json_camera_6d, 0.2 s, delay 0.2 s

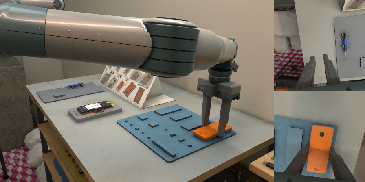R 252 122 795, -1 94 33, 55 28 -79, 55. L -398 -192 1291, 0 95 33, 58 26 -77, 23. Base. Camera 402, 0 -94 -33
{"right": {"position": [0.252, 0.122, 0.795], "rotation": [0.836, -0.174, 0.520, 0.548, 0.278, -0.789], "gripper": 0.055}, "left": {"position": [-0.398, -0.192, 1.291], "rotation": [0.811, -0.190, 0.553, 0.585, 0.263, -0.767], "gripper": 0.023}, "base": [0.000, 0.000, 0.000]}

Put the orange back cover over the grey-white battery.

{"right": {"position": [0.249, 0.101, 0.789], "rotation": [0.836, -0.174, 0.520, 0.548, 0.278, -0.789], "gripper": 0.045}, "left": {"position": [-0.398, -0.192, 1.291], "rotation": [0.811, -0.190, 0.553, 0.585, 0.263, -0.767], "gripper": 0.023}, "base": [0.000, 0.000, 0.000]}
